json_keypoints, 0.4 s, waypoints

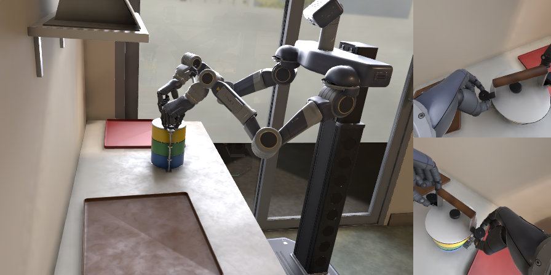R 611 -165 194, -3 25 -97, 100 10 -1, 16, tips 15 26 124, 15 69 126, 7 43 67, -9 40 59, -22 40 54. L 626 3 195, 2 -26 -97, -99 -10 0, 15, tips 17 -26 125, 16 -68 125, 6 -44 66, -10 -41 59, -22 -41 54. Base. Camera 888 1340 706, -27 -89 -37, -96 26 9
{"right": {"points": [615.1, -194.9, 310.3, 593.4, -167.0, 194.2, 628.8, -163.5, 193.9], "thumb": [15.1, 25.5, 124.0], "index": [15.0, 69.1, 125.6], "middle": [6.8, 43.2, 67.4], "ring": [-9.3, 40.2, 59.5], "little": [-21.6, 39.8, 54.1]}, "left": {"points": [623.4, 34.5, 310.9, 608.8, 1.7, 195.0, 643.4, 5.3, 194.9], "thumb": [17.1, -25.9, 124.7], "index": [15.7, -67.8, 125.5], "middle": [6.4, -43.5, 66.2], "ring": [-9.8, -41.0, 59.3], "little": [-21.7, -41.4, 53.6]}, "base": [0.0, 0.0, 0.000]}

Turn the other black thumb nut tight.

{"right": {"points": [629.1, -191.7, 311.5, 600.3, -172.7, 195.7, 625.0, -157.3, 195.7], "thumb": [15.0, 28.1, 124.7], "index": [15.0, 63.1, 125.7], "middle": [5.8, 43.2, 74.8], "ring": [-10.3, 40.2, 65.9], "little": [-21.1, 38.8, 58.6]}, "left": {"points": [610.0, 27.9, 311.8, 617.9, -3.3, 195.7, 634.8, 7.4, 195.8], "thumb": [14.8, -30.2, 124.8], "index": [15.1, -62.8, 125.5], "middle": [6.4, -43.5, 74.2], "ring": [-9.8, -40.0, 66.3], "little": [-20.7, -39.3, 59.6]}, "base": [-0.1, 0.0, 0.000]}
